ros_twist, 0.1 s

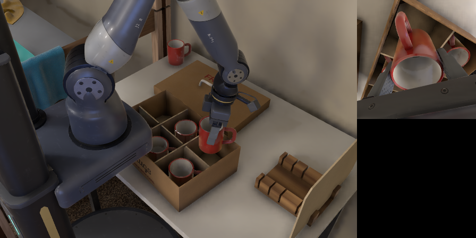R 307 -176 168, -11 13 -99, -77 -64 1, 70. Base. Camera -294 -653 914, 52 52 -68, 71 -70 0

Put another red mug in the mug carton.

twist: {linear: {x: 0.005, y: -0.008, z: -0.182}, angular: {x: 0.00, y: 0.00, z: 0.00}}
gripper: {position: 0.060}
cmd_vel: {linear: {x: 0.000, y: 0.000}, angular: {z: 0.00}}
